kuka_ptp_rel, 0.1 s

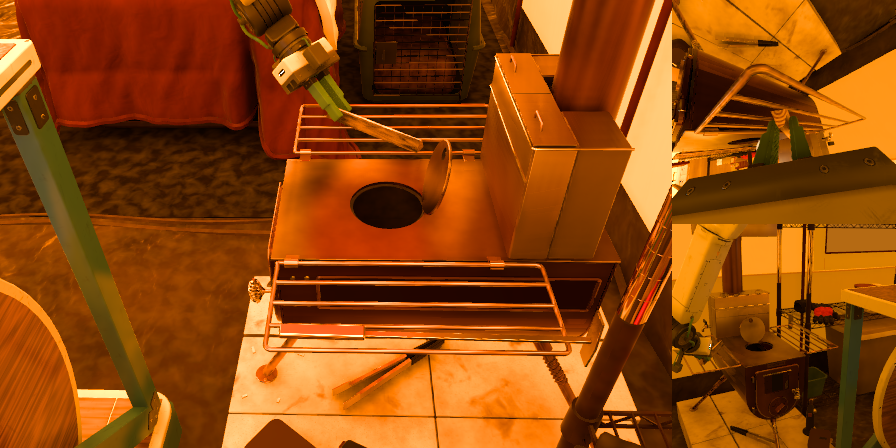R joints 39 77 76 110 -52 -35, 651 -582 566, -43 -60 -67, 81 -59 0, 15. Camera -266 -616 1087, 76 4 -65, 3 -100 -2

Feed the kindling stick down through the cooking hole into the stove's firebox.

PTP_REL {A1 0.32, A2 -2.29, A3 3.91, A4 -3.02, A5 2.01, A6 1.88}
GRIP(0.1)
